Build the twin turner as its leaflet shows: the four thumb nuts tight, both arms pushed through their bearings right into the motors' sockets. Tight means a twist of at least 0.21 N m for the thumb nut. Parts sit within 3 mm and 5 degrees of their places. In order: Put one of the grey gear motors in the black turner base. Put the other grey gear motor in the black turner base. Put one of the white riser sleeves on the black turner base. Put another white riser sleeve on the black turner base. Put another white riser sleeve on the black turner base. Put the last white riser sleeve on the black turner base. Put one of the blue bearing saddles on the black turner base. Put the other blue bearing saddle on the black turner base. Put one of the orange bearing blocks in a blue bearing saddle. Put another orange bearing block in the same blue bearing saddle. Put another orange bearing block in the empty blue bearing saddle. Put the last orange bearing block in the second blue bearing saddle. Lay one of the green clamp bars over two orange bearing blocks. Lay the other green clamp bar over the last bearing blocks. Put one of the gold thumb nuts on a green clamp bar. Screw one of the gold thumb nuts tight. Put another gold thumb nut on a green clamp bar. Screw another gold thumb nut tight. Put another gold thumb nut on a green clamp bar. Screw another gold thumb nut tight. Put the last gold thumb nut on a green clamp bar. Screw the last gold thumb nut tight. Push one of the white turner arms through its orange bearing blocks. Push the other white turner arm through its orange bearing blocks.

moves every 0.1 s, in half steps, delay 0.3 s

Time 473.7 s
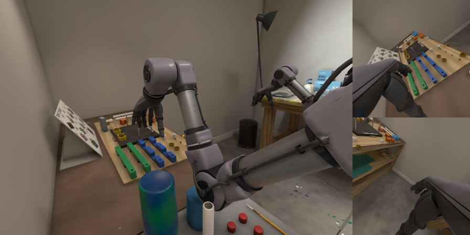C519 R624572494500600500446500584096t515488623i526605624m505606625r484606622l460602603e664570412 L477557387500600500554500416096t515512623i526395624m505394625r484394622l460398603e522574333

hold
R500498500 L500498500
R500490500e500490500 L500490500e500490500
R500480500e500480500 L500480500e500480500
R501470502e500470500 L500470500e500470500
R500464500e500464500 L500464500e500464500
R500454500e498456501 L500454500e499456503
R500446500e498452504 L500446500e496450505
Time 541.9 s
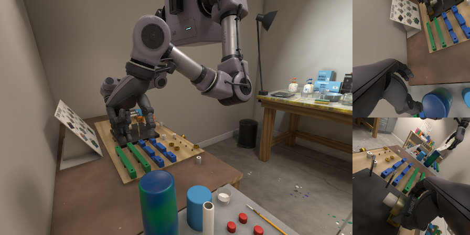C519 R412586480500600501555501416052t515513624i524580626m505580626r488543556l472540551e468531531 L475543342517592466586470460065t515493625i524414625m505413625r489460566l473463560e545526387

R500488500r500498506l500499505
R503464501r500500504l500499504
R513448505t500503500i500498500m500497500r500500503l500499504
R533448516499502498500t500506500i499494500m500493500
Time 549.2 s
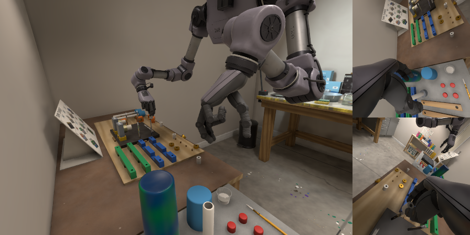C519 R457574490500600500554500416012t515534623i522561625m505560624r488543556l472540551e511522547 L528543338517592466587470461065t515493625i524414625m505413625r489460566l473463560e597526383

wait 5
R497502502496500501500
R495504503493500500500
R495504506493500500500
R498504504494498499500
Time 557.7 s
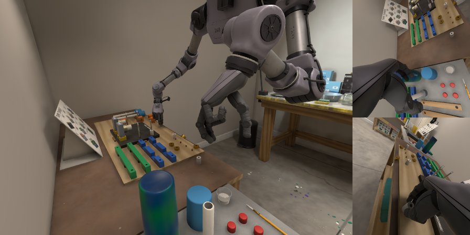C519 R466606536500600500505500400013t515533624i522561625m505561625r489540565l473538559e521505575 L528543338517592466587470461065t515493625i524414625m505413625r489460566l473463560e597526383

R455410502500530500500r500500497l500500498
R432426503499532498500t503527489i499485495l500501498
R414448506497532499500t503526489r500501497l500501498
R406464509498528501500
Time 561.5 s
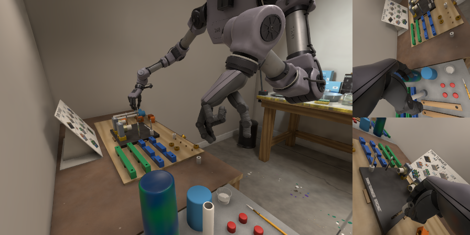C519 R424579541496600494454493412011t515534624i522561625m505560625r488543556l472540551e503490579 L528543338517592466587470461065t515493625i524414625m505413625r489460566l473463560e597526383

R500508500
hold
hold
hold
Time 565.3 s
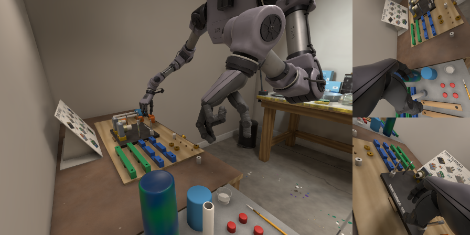C519 R448589530499600499454499411032t515523624i523570625m505571626r489540566l473538560e518496582 L528543338517592466587470461065t515493625i524414625m505413625r489460566l473463560e597526383

hold
hold
hold
B500503500
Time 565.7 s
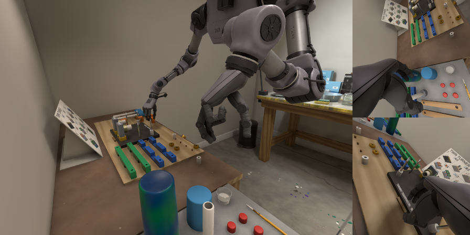C519 R452595528500600500454500411032t515523624i523570625m505571626r489540566l473538560e523503578 L528543338517592466587470461065t515493625i524414625m505413625r489460566l473463560e597526383

B498513500
B496527500
B494540500
B492551500
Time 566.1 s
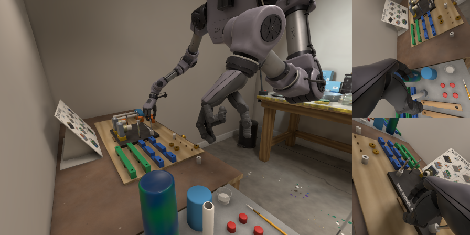C519 R452595528500600500454500411032t515523624i523570625m505571626r489540566l473538560e524503577 L528543338517593466587470461065t515493625i524414625m505413625r489460566l473463560e598526383

B491559500
B490564500
B490565500
B490562500
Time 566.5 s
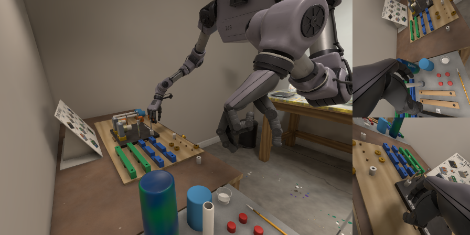C519 R462595517500600500454500411032t515523624i523570625m505571626r489540566l473538560e533503566 L538543327517592466587470461065t515493625i524414625m505413625r489460566l473463560e607526372

B491556500
B492548500
B494537500
B496525500
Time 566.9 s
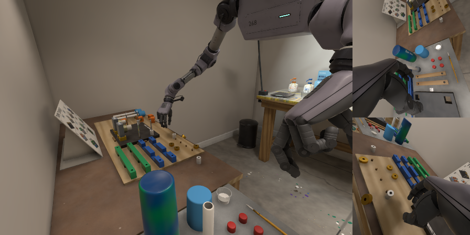C519 R482596494500600500454500411032t515523624i523570625m505571626r489540566l473538560e551503546 L558543304517592466587470461065t515493625i524414625m505413625r489460566l473463560e625526351

B498512500
hold
hold
R498500501
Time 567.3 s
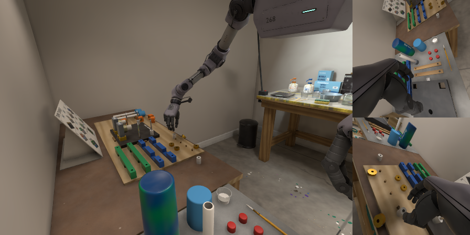C519 R491596483500600500454500411032t515523624i523570625m505571626r489540566l473538560e563503533 L567543293517592466587470461065t515493625i524414625m505413625r489460566l473463560e637526338

hold
hold
R498518501
R496538501t500501500i500498500m500498500
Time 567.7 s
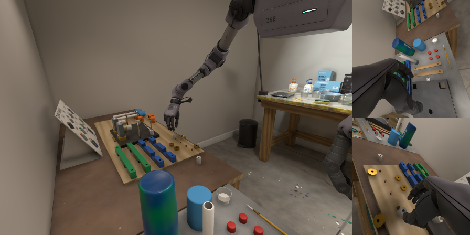C519 R491596483500600500454500411032t515523624i523570625m505571626r489540566l473538560e563503532 L568543293517592466587470461065t515493625i524414625m505413625r489460566l473463560e637526338

R498544497t500505500i499495500m500494500
R498538497t500508500i499492500m500491500
R500530500t500511500i499490500m500494500
R500520500i499494500m500494500
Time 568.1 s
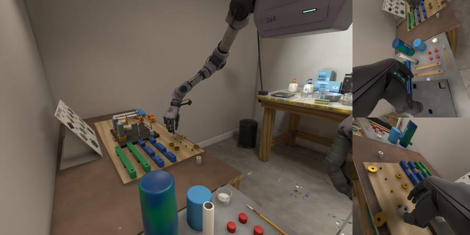C519 R491601483500600500454500411031t515524624i522569625m505569626r489540566l473538560e563506529 L568543293517592466587470461065t515493625i524414625m505413625r489460566l473463560e637526338

R500510500t500500501i500496500m500495500
R500504500t501508497i500495498m500493497r500500499l500500499
Rt502521492i499490496m500489494r500500497l500500497
Rt502520492i499493496m500492495
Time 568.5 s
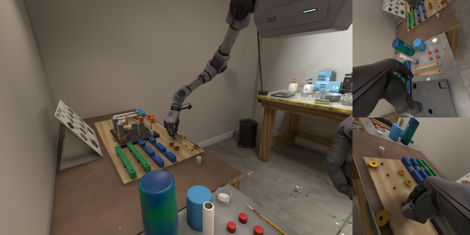C519 R491606483500600500454500411014t515532625i522560626m505562626r489540566l473538560e564511524 L568543293517592466587470461065t515493625i524414625m505413625r489460566l473463560e637526338

R500496500t501517494i499493498m500491496r500500497l500500497
R498472501500502500500t501518494i499491498m500489496r500500497l500500498
R497442502500504500500t501521493i499489497m500487495l500500498
R487420502500512500500t502521492i499489496r500500497l500500498
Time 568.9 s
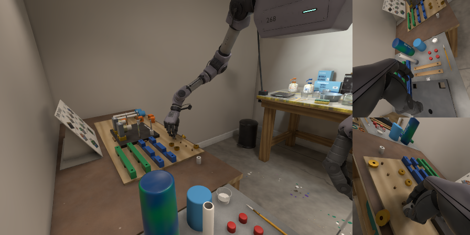C519 R491606483500600500454500411011t516534624i521558624m505561625r489540563l473538557e564512524 L568543293517592466587470461065t515493625i524414625m505413625r489460566l473463560e637526338

R472414498500520500500l500501498
R449422493500524500500r500501497l500501498
R429434493500526500500
R414452491500528500500t502520493i499491497l500501498
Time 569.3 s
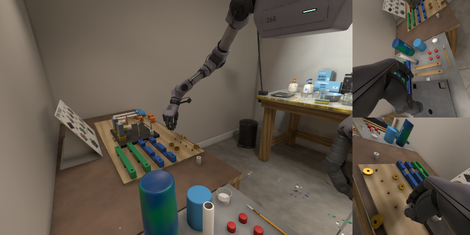C519 R490596483500600500450500413011t515533624i521557625m505561626r489540560l473538555e563504531 L568543293517593466587470461065t515493625i524414625m505413625r489460566l473463560e637526338

R407466491500526500500t502519493i499492497m500488495r500501499
R404476491500524500500t502518494m500489495
R401478490500522500500t501517494i499493497r500501499l500501499
R405482492500522500500t501516494m500490495r500501499
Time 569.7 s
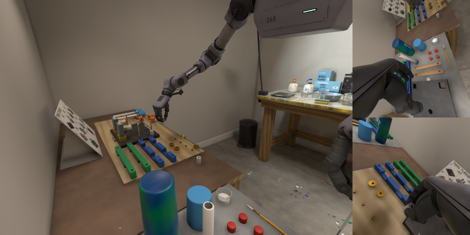C519 R474581482500600500433500426011t515533624i521557625m505561626r488541557l472539552e556499534 L568543293517592466587470461065t515493625i524414625m505413625r489460566l473463560e637526338

R408482493501520502500t501516495
R421486494501518502500
R435488494501514502500t502520493i499492497m500489495
R453492496501510502500
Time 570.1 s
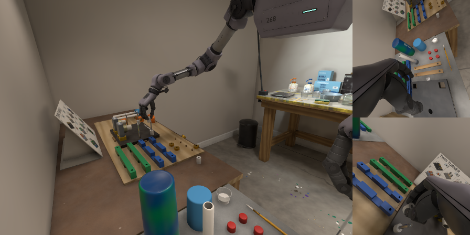C519 R453577480501600499422500438011t515533624i521557625m505560625r488543556l472540551e547507522 L568543293517592466587470461065t515493625i524414625m505413625r489460566l473463560e637526338

R469496497501506502500
R486500497
hold
R500500500
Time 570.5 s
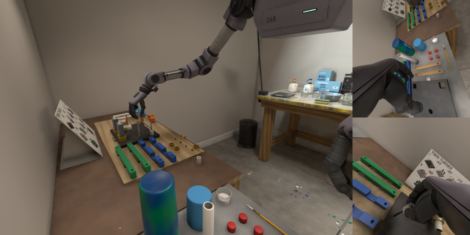C519 R441574479500600499416500445011t515533624i521557625m505560625r488543555l472540551e538511512 L568543293517592466587470461065t515493625i524414625m505413625r489460566l473463560e637526338

hold
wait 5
R502502499502502503500
R503504498503502508500
R503506498503500508500
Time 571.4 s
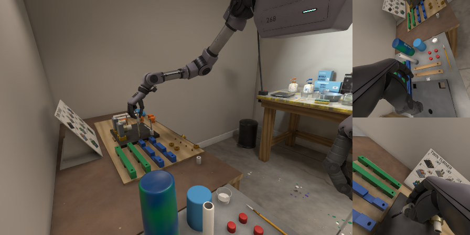C519 R440574479500600500416500446011t515533624i521557625m505560625r488543555l472540551e537511510 L568543293517592466587470461065t515493625i524414625m505413625r489460566l473463560e637526338

R502504499503500508500
R502506499
R502508499
R500508500
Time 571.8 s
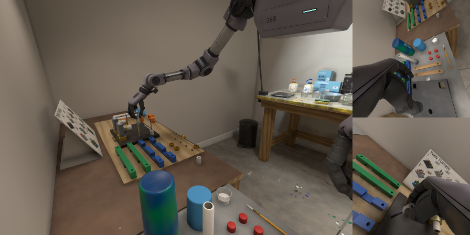C519 R440575479496600502416498446011t515533624i521557625m505560625r488543555l472540551e539512510 L568543293517592466587470461065t515493625i524414625m505413625r489460566l473463560e637526338

R500508500
R500506500
hold
hold
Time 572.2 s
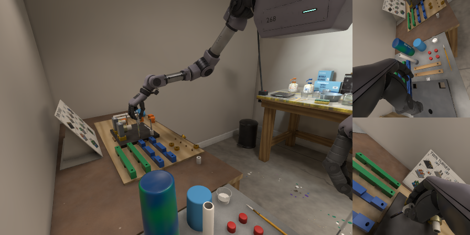C519 R440576478494600502416496447011t515533624i521557625m505560625r488543555l472540551e540513509 L568543293517592466587470461065t515493625i524414625m505413625r489460566l473463560e637526338

hold
hold
R500508500
R500516500
R500518500
